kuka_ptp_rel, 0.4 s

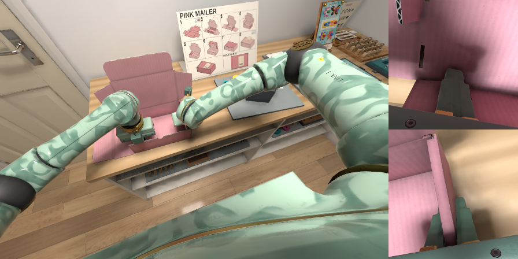R joints 88 29 -114 109 59 -83 126, 507 -114 25, 55 -2 -83, -4 -100 0, 9. L joints 60 20 -69 96 97 -122 105, 449 66 24, 0 -1 -100, -6 -100 1, 0. Torso joints 322. Base. Camera 137 -24 524, 51 -18 -84, -34 -94 0

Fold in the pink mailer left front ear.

R: PTP_REL {A1 -0.01, A2 -0.04, A3 0.01, A4 -0.05, A5 0.02, A6 0.00, A7 -0.02}
R: GRIP(0.0)
L: PTP_REL {A1 10.85, A2 4.08, A3 0.14, A4 2.60, A5 14.90, A6 -5.68, A7 4.22}
